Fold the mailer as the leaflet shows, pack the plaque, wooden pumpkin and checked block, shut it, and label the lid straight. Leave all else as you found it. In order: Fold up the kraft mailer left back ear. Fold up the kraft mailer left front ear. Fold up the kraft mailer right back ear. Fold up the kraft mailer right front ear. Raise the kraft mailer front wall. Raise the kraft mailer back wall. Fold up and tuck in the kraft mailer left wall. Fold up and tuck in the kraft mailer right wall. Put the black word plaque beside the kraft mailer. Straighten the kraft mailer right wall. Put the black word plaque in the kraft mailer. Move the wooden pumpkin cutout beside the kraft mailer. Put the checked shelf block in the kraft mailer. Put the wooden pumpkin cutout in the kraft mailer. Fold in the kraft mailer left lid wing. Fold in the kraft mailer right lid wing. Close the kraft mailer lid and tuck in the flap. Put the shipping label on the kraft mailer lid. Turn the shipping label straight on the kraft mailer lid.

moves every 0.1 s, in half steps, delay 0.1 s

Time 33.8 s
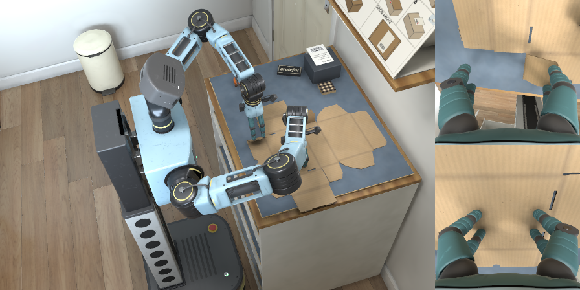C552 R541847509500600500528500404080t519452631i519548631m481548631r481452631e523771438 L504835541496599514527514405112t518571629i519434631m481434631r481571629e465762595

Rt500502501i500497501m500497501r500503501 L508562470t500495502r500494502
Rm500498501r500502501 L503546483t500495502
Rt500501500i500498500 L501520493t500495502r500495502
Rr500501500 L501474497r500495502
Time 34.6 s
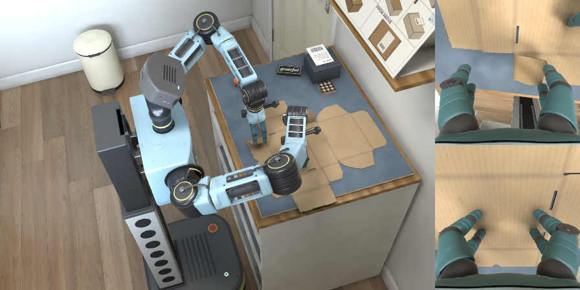C552 R541847509500600500528500404080t519452631i519548630m481548630r481453631e523771437 L506833536497599514527514405112t519565632i519434631m481434631r481564632e470762591

Ri500499501 Lt500501499r500502499
hold
hold
hold
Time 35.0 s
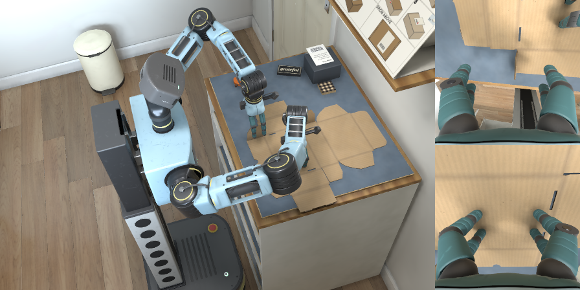C552 R541847509500600500528500404080t519453631i519549631m481548631r481453631e523771438 L505826537497599514527514405112t519566631i519434631m481434631r481566631e466758592

hold
hold
L502500499
hold
L502502499
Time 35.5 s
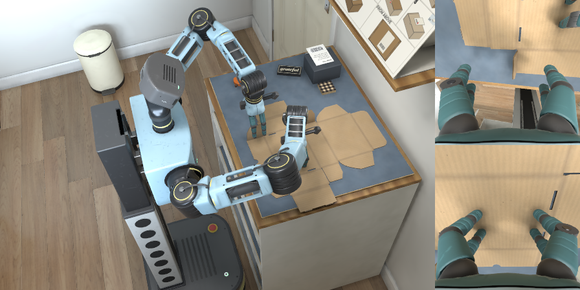C552 R541847509500600500528500404080t519453631i519549631m481548631r481453631e523771438 L505826537497599514527514405112t519566631i519434631m481434631r481566631e467758592

L502502499
hold
L502500499
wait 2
R500492496t500498501i500500501m500501501r500498501 Lt500488500i500512500m500512500r500488500
R504466489t500491501i500507501m500508501r500491501 L505500497t500487500
R523436469498500501500t500487501i500515501m500516501r500484501 L522494490497500499500t500488500i500511500m500511500r500488500
